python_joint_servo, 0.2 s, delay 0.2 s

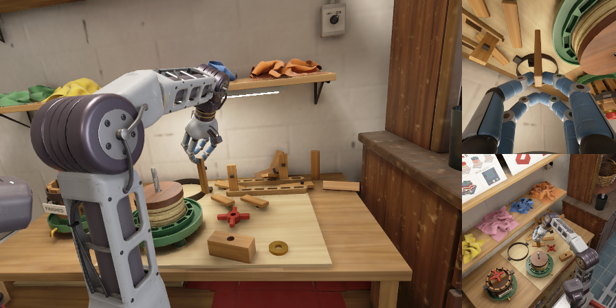R joints 16 -5 96 27 75 -154, 732 -15 207, 35 36 -87, -70 71 1, 6, tips 19 -12 146, 18 10 146, -18 5 145, -18 -5 145. Torso joints 14. Base. Camera -54 -240 458, 94 14 -31, 11 -99 -11
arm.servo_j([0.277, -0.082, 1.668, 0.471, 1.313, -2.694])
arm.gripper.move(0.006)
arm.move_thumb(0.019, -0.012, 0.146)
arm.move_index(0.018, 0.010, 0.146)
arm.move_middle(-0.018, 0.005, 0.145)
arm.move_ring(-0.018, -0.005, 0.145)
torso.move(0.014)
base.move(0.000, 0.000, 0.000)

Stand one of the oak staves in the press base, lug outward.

arm.servo_j([0.229, -0.134, 1.748, 0.576, 1.361, -2.907])
arm.gripper.move(0.000)
arm.move_thumb(0.019, 0.004, 0.138)
arm.move_index(0.018, -0.013, 0.134)
arm.move_middle(-0.018, -0.014, 0.134)
arm.move_ring(-0.018, 0.014, 0.134)
